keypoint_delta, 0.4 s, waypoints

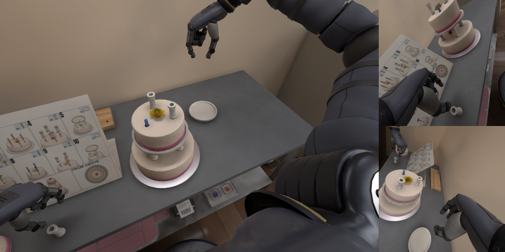R 35 256 519, 0 100 0, -100 0 8, 19, tips 15 23 124, 15 70 125, 6 44 74, -10 40 66, -22 39 60. L -345 464 121, 0 100 1, -30 1 -95, 26, tips 15 -18 124, 15 -75 125, 7 -43 74, -10 -40 66, -21 -40 59. Base. Head -35 49. Camera 584, 0 75 66, 100 0 0

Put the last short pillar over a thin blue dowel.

R500500500505500500496500500t500500500i500500500m500500500r500500499l500500500 L470544476498499496502499505t500500500i500499500m500500500r500500499l500500499 B500500500
